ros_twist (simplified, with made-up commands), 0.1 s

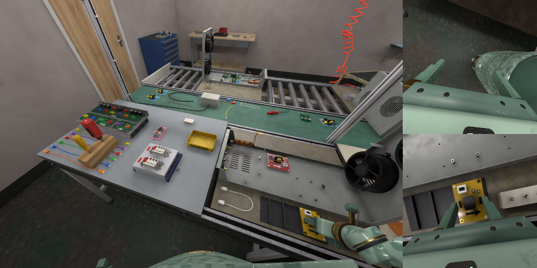R 228 -463 846, 40 -14 -91, -34 -94 0, 56. L 111 325 674, 37 -11 -92, -26 -97 1, 110. Base. Head -2 45. Camera 119 -3 1471, 71 -2 -71, -3 -100 0

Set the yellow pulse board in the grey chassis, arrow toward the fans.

right_twist: {linear: {x: 0.001, y: 0.000, z: -0.023}, angular: {x: 0.00, y: 0.00, z: 0.00}}
right_gripper: {position: 0.056}
left_twist: {linear: {x: 0.000, y: 0.000, z: 0.000}, angular: {x: 0.00, y: 0.00, z: 0.00}}
left_gripper: {position: 0.110}
cmd_vel: {linear: {x: 0.000, y: 0.000}, angular: {z: 0.00}}
head: {pan: 0.00, tilt: 0.00}
